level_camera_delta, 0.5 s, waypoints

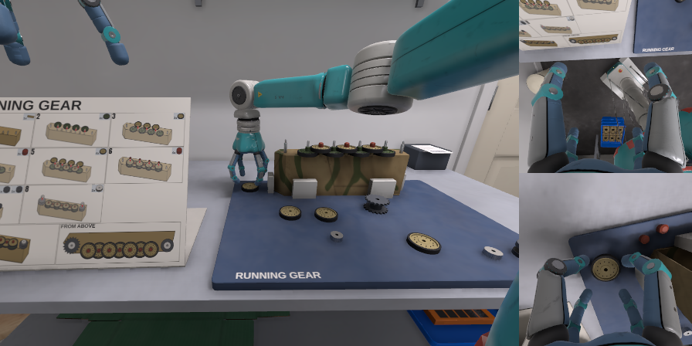R -27 224 555, 0 100 0, 56 -1 -83, 63, tips 0 -38 123, 38 0 123, 0 38 123, -38 0 123. L -193 -35 190, 0 100 0, 73 0 68, 126, tips 0 73 123, 73 0 123, 0 -73 123, -73 0 123. Base. Head -43 21. Camera 1077, 0 36 93, 100 0 0

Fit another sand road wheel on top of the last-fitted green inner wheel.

R500529501500497500500t500500500i500500500m500500500r499500500 L500500500 B500500500
